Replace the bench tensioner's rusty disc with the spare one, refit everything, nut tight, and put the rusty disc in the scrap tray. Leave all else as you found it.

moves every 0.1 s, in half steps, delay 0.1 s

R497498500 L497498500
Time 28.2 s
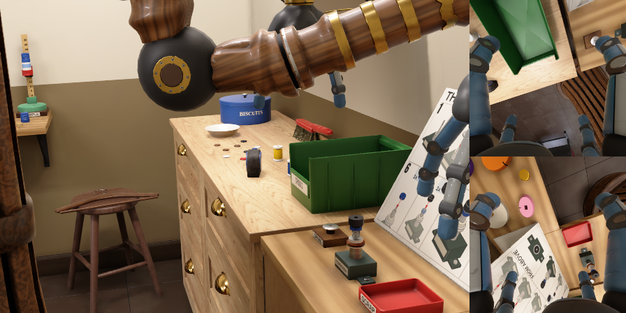C514 R579566428500600500441500580195t500390679i609500679m500609679r391500679e478520442 L531548557500600500559500420195t500610679i610500679m500390679r390500679e454484486

R493498507500508500500t500506500i494500500m500494500r506500500 L490498510
R487500518500518500500t500512500i489500500m500489500r511500500 L479498525
R479500528500528500500t500511500i489500500m500489500r511500500 L460498548
R475500532500534500500t500509500i489500500m500489500r511500500 L444496572
R473502533500536500500t500506500i489500500m500489500r511500500 L434496584
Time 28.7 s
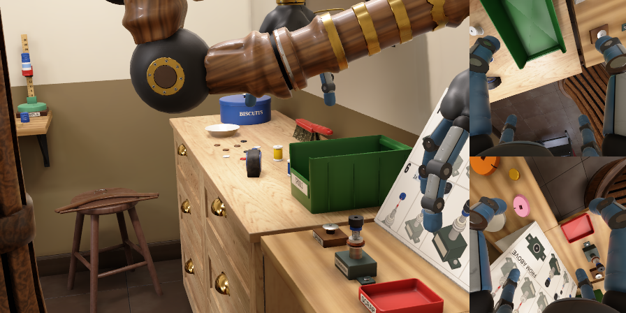C514 R576566432500600500454500589176t500402679i598500679m500598679r402500679e476521442 L525548564500600500559500419195t500610679i610500679m500390679r390500679e454486488

R475502532501536499500t500505500i489500500m500489500r511500500 L431498587
R476502530501536499500t500505500i489500500m500489500r511500500 L435498583
R475504532500534500500t500507500i489500500m500489500r511500500 L442496573
R475504532500534500500t500508500i489500500m500489500r511500500 L456498555
R475502532501536501500t500508500i489500500m500489500r511500500 L471498536
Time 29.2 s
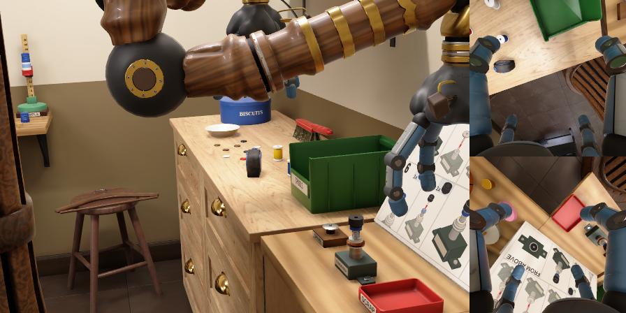C514 R570567441500600499487501599150t500412679i581500679m500581679r419500679e469521440 L509547586500600500559500419195t500610679i610500679m500390679r390500679e453492499

R475502532501536501500t500508500i489500500m500489500r511500500 L482498519
R475502532500534500500t500509500i489500500m500489500r511500500
R475502532500534500500t500509500i488500500m500488500r512500500
R476502533500536500500t500509500i488500500m500488500r512500500
R475504532501536501500t500509500i488500500m500488500r512500500
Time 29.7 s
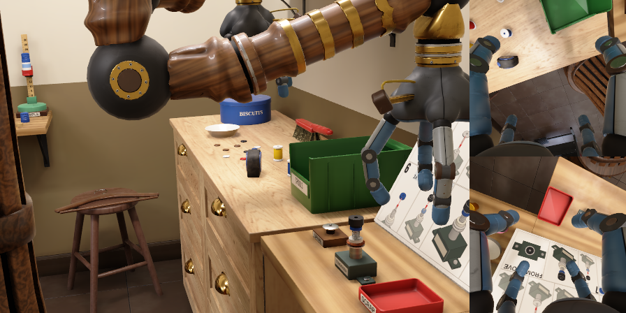C514 R564568450500600499521501598119t500426679i565500679m500565679r435500679e463522438 L506547590500600500559500419195t500610679i610500679m500390679r390500679e454493501

R475502532503536500500t500511500i487500500m500487500r513500500
R475502535501536499500t500512500i487500500m500487500r513500500
R473502533500534500500t500512500i487500500m500487500r513500500
R475502532500534500500t500513500i487500500m500487500r513500500
R478504532500536500500t500513499i487500499m500487499r513500499
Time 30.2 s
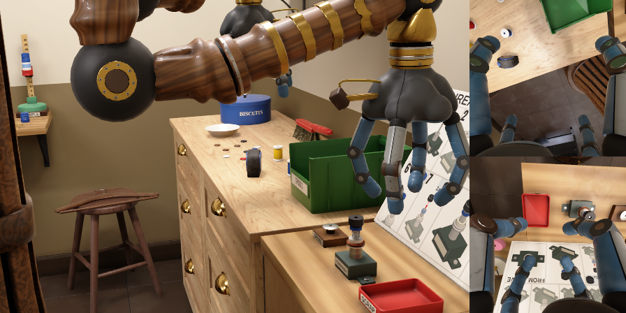C514 R558570459500600499553500585084t500443679i546500679m500546679r454500679e458522436 L506547590500600500559500420195t500610679i610500679m500390679r390500679e454493501

R476506533501536501500t500513499i487500499m500487499r513500499
R473506533503536500500t500513500i488500500m500488500r512500500
R475506532501536499500t500512500i495500500m500495500r505500500
R475506532500534500500t500511500i495500500m500495500r505500500
R475508532500534500500t500506500i498500499m500498499r502500499
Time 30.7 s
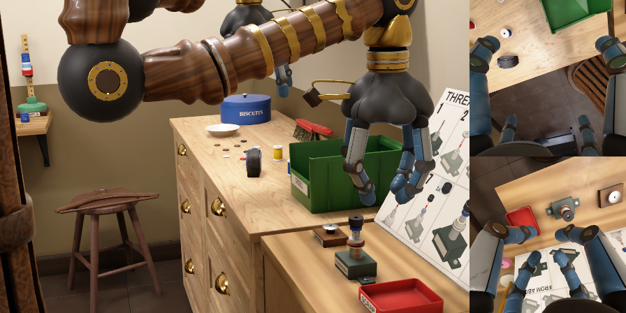C514 R552572468500600500579500561048t500463679i531500679m500531679r469500679e455521435 L506547590500600500559500420195t500610679i610500679m500390679r390500679e454493501

R475510532500536500500t500505497i488500495m500488495r512500495
R475510532501536501500t500502500i498500500m500499500r502500500
R476510533501536501500t500504501
R478510529501532499500t500501501
R481510523501526499500i499500500m500499500r501500500
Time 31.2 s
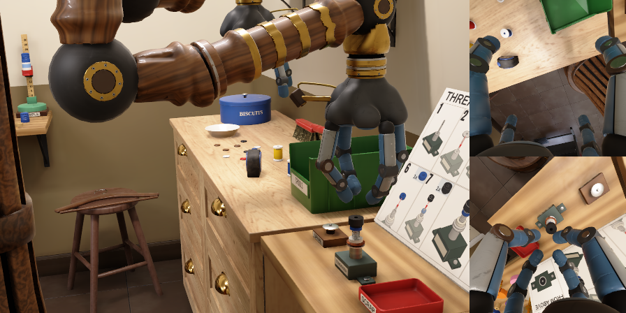C514 R546575477500600500595500531037t500470679i526500678m500527678r474500678e452521434 L506547590500600500559500420195t500610679i610500679m500390679r390500679e454493501

R487506515500516500500t500502500i501500500m500501500r499500500
hold
hold
R497498500
hold
hold
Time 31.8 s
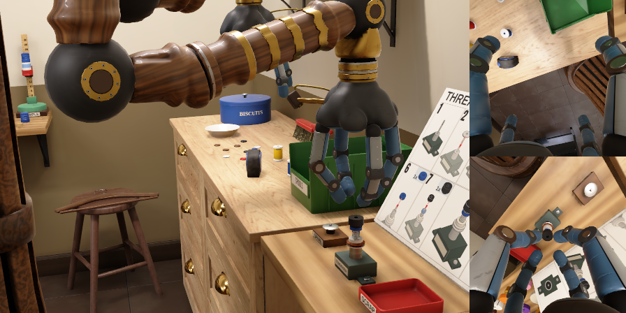C514 R544576479500600500598500522036t500472679i527500679m500528679r473500679e451521434 L506547590500600500559500420195t500610679i610500679m500390679r390500679e454493501

L496498501
R496496501 L494498503
hold
R496498501
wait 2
R497498500500542500500
R497498500500582500500
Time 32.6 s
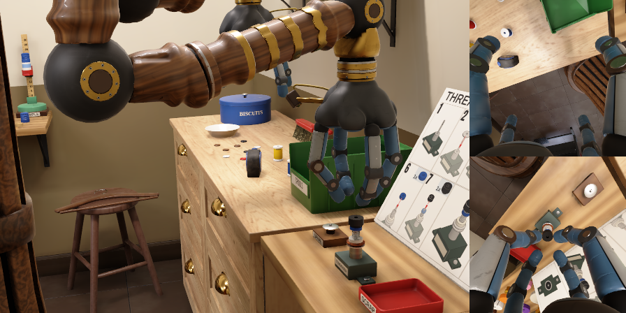C514 R543576480500600500598500522036t500472679i527500679m500528679r473500679e451521434 L506547590500600500559500420195t500610679i610500679m500390679r390500679e454493502

R497498500500596500500
R497498500500596500500
R497504500500576500500
R497514500501548499500
R499522499501532499500
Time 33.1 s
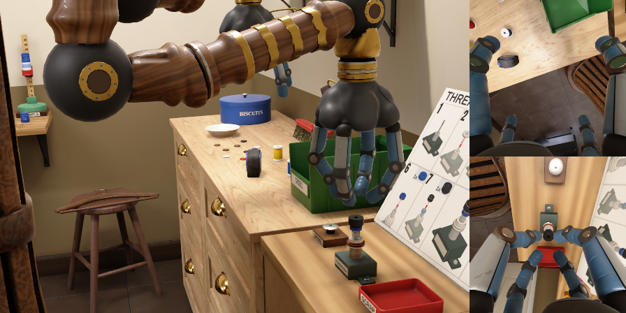C514 R543576480499600500584500446036t500472679i527500679m500528679r473500679e450521435 L506547590500600500559500420195t500610679i610500679m500390679r390500679e454493502

R499526499500528500500
R499528499499530499500
R499528499499532499500
R497524500500528500500
R497520500500524500500
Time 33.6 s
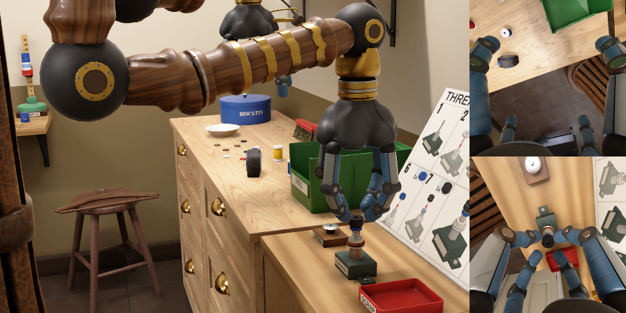C514 R544584479500600500563500423036t500472679i527500679m500528679r473500679e449521436 L506547590500600500559500420195t500610679i610500679m500390679r390500679e454493502

R497514500501516499500
hold
R497498500
hold
hold
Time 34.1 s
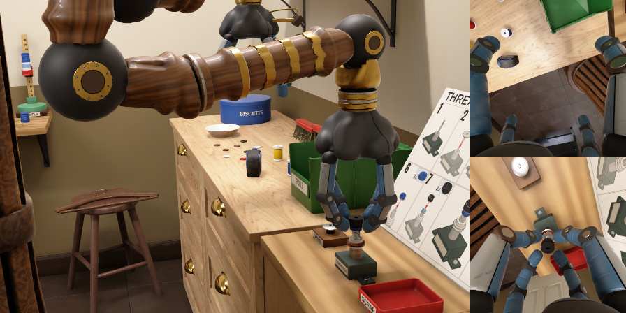C514 R544587479500600500553500415036t500472679i527500679m500528679r473500679e449521436 L506547590500600500559500420195t500610679i610500679m500390679r390500679e454493502

Rt500505500i496500500m500496500r504500500
hold
R497498500500498500500t500505500i496500500m500496500r504500500
Rt500505500i495500500m500495500r505500500
Rt500505500
R497498500500498500500t500505500i495500500m500495500r505500500
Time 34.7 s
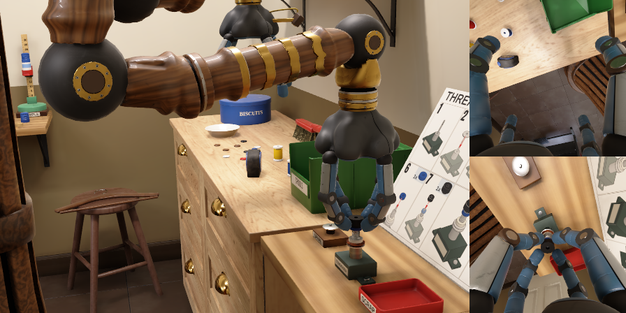C514 R544587479500600500554500416026t500478679i523500679m500524679r477500679e449521436 L506547590500600500559500420195t500610679i610500679m500390679r390500679e454493502

Rt500500499i495500500m500495500r505500500
Rt500499499i499500500m500495500r505500500
R497500500499474499500t500505498i495500498m500496498r504500498
R497500500499434499500t500512495i488500493m500490493r511500493
R497500500500408500500t500516492i480500488m500483489r518501488
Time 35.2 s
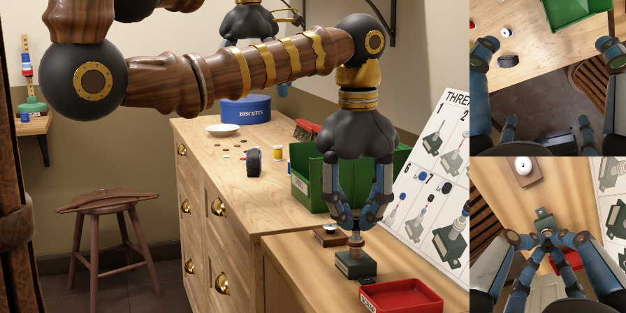C514 R544587479500600500567500426019t500480679i520500680m500519679r481499680e449521435 L506547590500600500559500420195t500610679i610500679m500390679r390500679e454493502

R497498500500402500500t500516491i479499487m501481488r520501487
R499498499500402500500t500515492r519500489
R499498499500402500500i480498488r519500489
R497496500500404500500
R497496500499404499500
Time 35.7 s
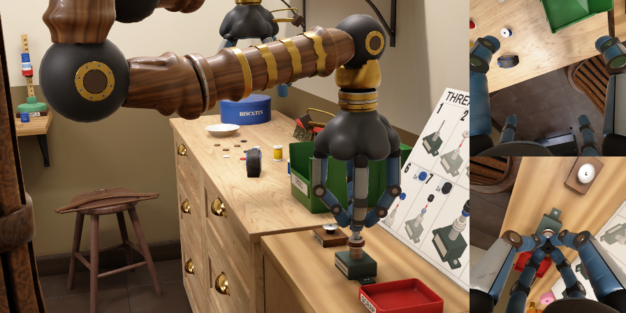C514 R544587479500600500600500499017t500482679i519501678m500519678r482500678e450521434 L506547590500600500559500420195t500610679i610500679m500390679r390500679e454493502

R497496500499402499500
R497496500500402500500
R497496500500402500500
R497496500500402500500
R497496500500402500500
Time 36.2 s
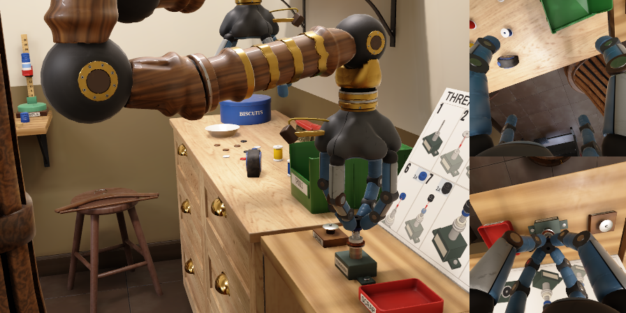C514 R544587479500600500561500580017t500482679i519501678m500519678r482500678e451521432 L506547590500600500559500420195t500610679i610500679m500390679r390500679e454493502

R496496501499402499500
R496496501499404499500
R496496501500404500500
R497496500500402500500
R497496500500402500500i480497489m502480489
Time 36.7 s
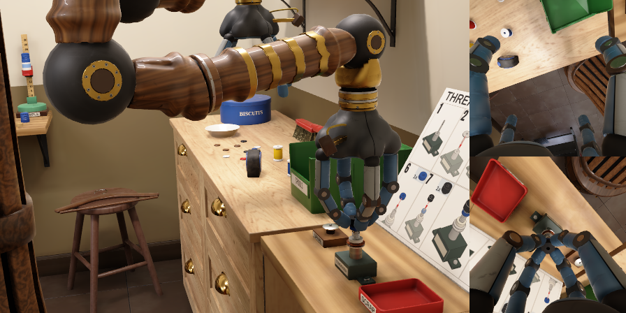C514 R544587479500600500464500593017t500482679i519501678m499519678r482500678e452521429 L506547590500600500559500420195t500610679i610500679m500390679r390500679e454493502

R494496500500402500500
R494496500500402500500
R496496498500402500500
R496498498500404500500
R496498498500404500500
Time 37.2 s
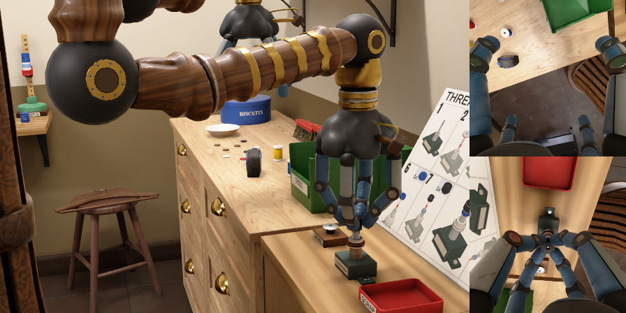C514 R544587479500600500406500535017t500482679i519501679m500519678r482500678e453521428 L506547590500600500559500420195t500610679i610500679m500390679r390500679e454493502

R496496498500424500500
R496498498500464500500
hold
R496496498500500500500
hold
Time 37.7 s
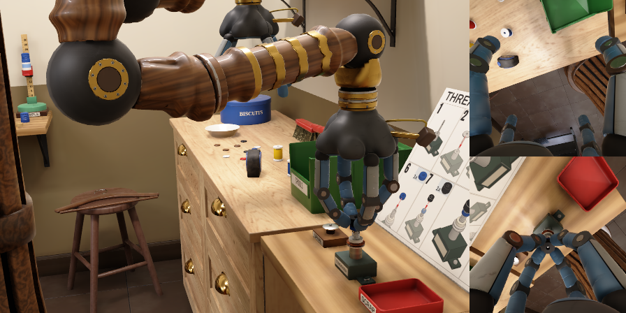C514 R544587479500600500401500483017t500482679i519500679m500519678r482500678e454521426 L506547590500600500559500420195t500610679i610500679m500390679r390500679e454493502

hold
Rt500507497i489498495m501490495r510500495
Rt500499500i499500500m500499500r501500500
R496498498500504500500i501500500m500501500r499500500
Rt500499499i501500499m500502499r499500499
Rt500499499i502500499m500502499r498500499
R497498500500508500500t500498499i503500499m500503499r498500499
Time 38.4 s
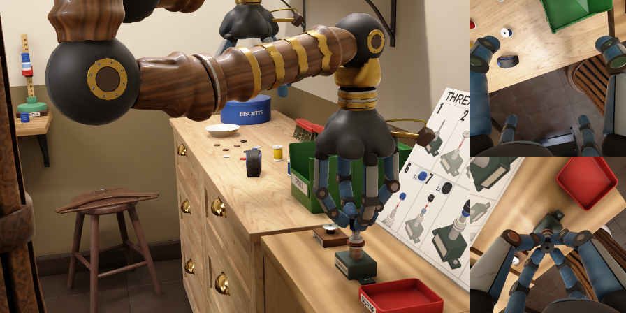C514 R544587479500600500401500484022t500479679i521500679m500521678r479500679e454521426 L506547590500600500559500420195t500610679i610500679m500390679r390500679e454493502

R497498500500544500500t500493500i507500500m500507501r493500500
R497498500500580500500t500493500m500505501
R499498501500596500500t500496500m500504501r496500501
R499498501500598500500
R497498500500598500500
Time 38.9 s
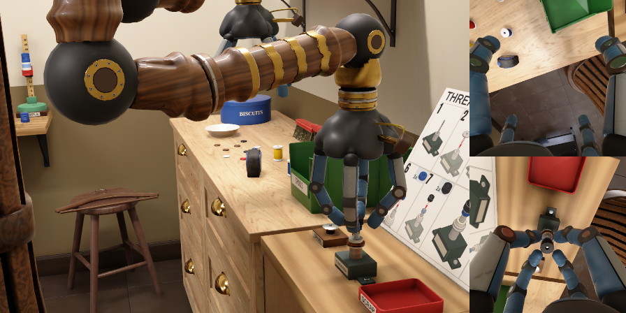C514 R544587479500600500410500543034t500472679i527500679m500526679r473500679e453521427 L506547590500600500559500420195t500610679i610500679m500390679r390500679e454493502

R497498500500598500500
R499498501500598500500
R499498501500598500500
R497498500500598500500
R497498500500598500500
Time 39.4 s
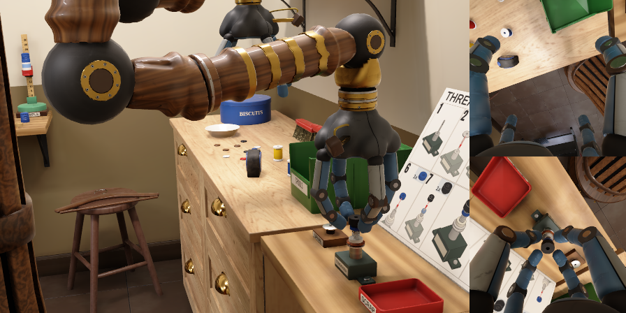C514 R544587479500600500481500598035t500473679i528500679m500527679r473500679e452521430 L506547590500600500559500420195t500610679i610500679m500390679r390500679e454493502

R497498500500598500500
R499498501500598500500
R497498500500598500500
R496498501500598500500
R497498500500598500500
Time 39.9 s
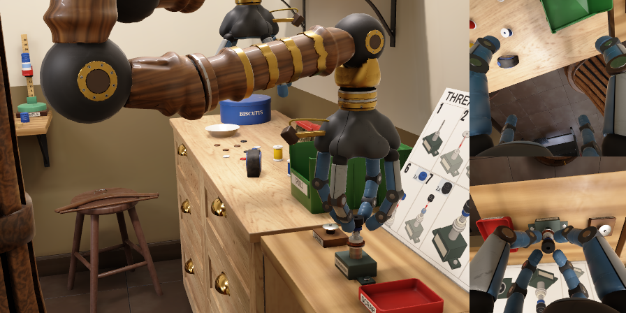C514 R544587479500600500568500574035t500473679i528500679m500527679r473500679e451521432 L506547590500600500559500420195t500610679i610500679m500390679r390500679e454493502

R497498500500598500500
R497498500500598500500
R497498500500598500500
R497498500500598500500
R497498500500598500500
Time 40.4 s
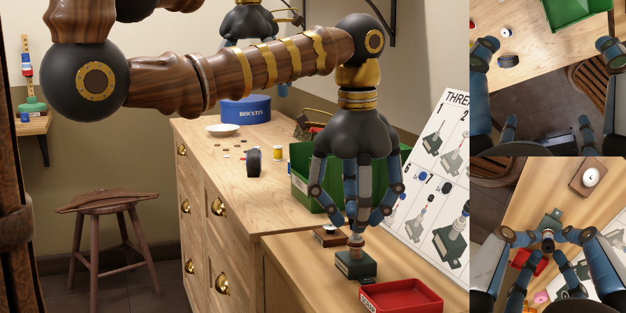C514 R544587479500600500599500489035t500473679i528500679m500527679r473500679e450521434 L506547590500600500559500420195t500610679i610500679m500390679r390500679e454493502

R499498501501598499500
R499498501501598499500
R497498500500598500500
R497498500500596500500
R497498500500598500500
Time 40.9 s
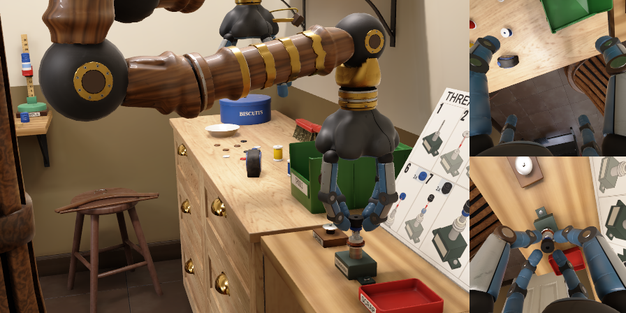C514 R544587479500600500542500409035t500473679i528500679m500527679r473500679e449521436 L506547590500600500559500420195t500610679i610500679m500390679r390500679e454493502

R497498500500598500500
R497498500500598500500
R497500500500598500500
R497500500500598500500
R497498500499598499500
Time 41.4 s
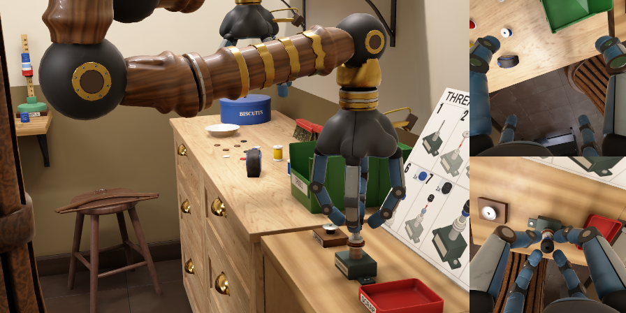C514 R544587479500600500460500408035t500473679i528500679m500527679r473500679e448521438 L506547590500600500559500420195t500610679i610500679m500390679r390500679e454493502

R496498501499586499500
R497498500500548500500
hold
hold
Rt500501500i499500500m500499500r502500500
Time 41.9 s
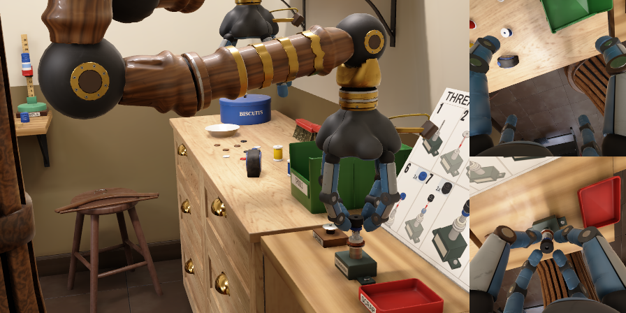C514 R544587479500600500421500438035t500473679i528500679m500527679r473500679e448521439 L506547590500600500559500420195t500610679i610500679m500390679r390500679e454493502

R497498503t500505500i495500500m500495500r506500500
hold
Rt500505500i495500500m500495500r506500499
R497498500501498499500t500505500i495500500m500495500r506500499
R497498500501490499500t500505500i495500500m500495500r506500500
R497498500500458500500t500501500i495500500m500494500r501500500
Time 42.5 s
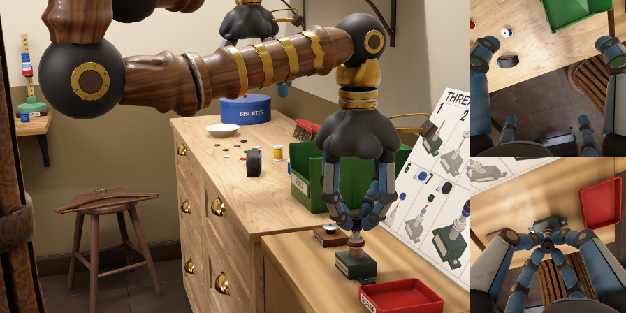C514 R544587479500600501423500437022t500479679i521500679m500521679r479500679e447521439 L506547590500600500559500420195t500610679i610500679m500390679r390500679e454493502

R497498500499422499500t500503498i496500498m500495498r505501497
R497498500499404499500t500509495i488499493m501488493r513501492
R499498501500402500500t500514492i482499488m501482488r520501488
R499496501500402500500t500515492i480499488m501481488r521501488
R497496500500402500500i481499489
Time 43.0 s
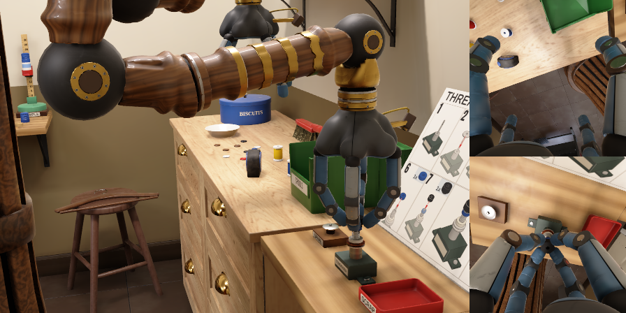C514 R544587479500600500479500402018t500481679i519501678m499519679r481500678e448521438 L506547590500600500559500420195t500610679i610500679m500390679r390500679e454493502

R497496500500402500500t500513493m502481489
R497494500500402500500
R497496500500400500500
R497496503500400500500
R496494501500402500500
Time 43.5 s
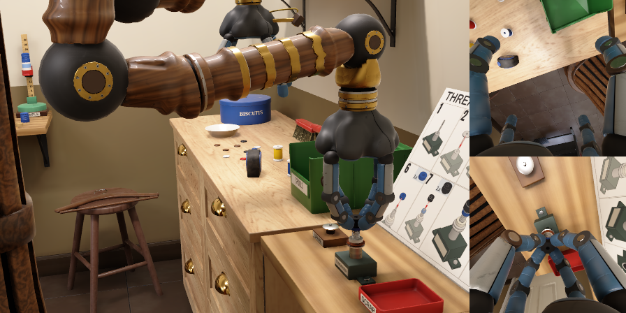C514 R544587479500600500574500432017t500481678i519501678m499518678r482500678e449521435 L506547590500600500559500420195t500610679i610500679m500390679r390500679e454493502

R496496501500402500500
R496496501500402500500
R496494501500402500500i482498489
R496496501500402500500
R496496501500402500500
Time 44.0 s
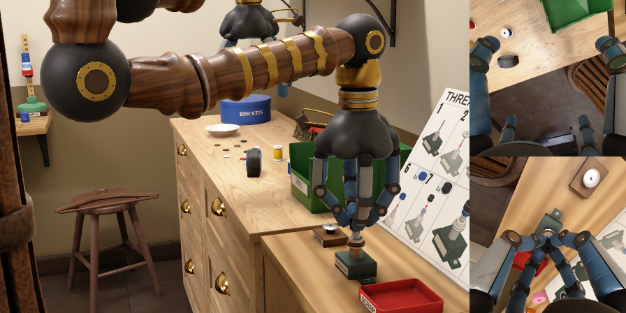C514 R544587479500600500600500509017t500482678i519501678m499519679r482500678e450521434 L506547590500600500559500420195t500610679i610500679m500390679r390500679e454493502

R496494501500402500500
R496494501500402500500
R496496501500402500500
R496496501500402500500
R496494501500402500500
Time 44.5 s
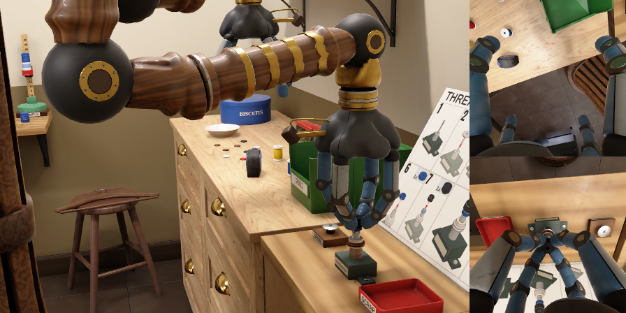C514 R544587479500600500552500586017t500481678i519501678m499518678r482500678e451521432 L506547590500600500559500420195t500610679i610500679m500390679r390500679e454493502

R496494501500402500500
R496496501500400500500
R496496501500400500500i482497489m502481488
R497494500500402500500
R497494500500402500500
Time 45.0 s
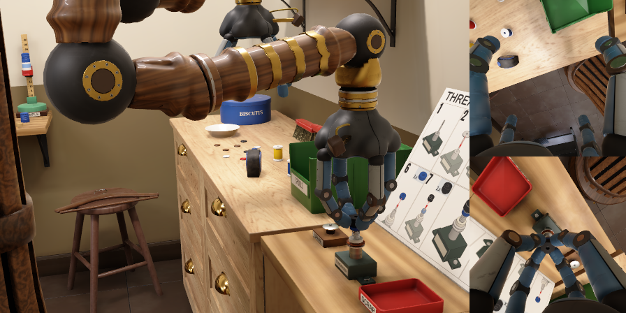C514 R544587479500600500461500592017t500481678i519500678m499518678r482500678e452521430 L506547590500600500559500420195t500610679i610500679m500390679r390500679e454493502

R497494500501402499500
R497494500501402499500
R497494500500402500500
R497494500500402500500
R497494500500414500500
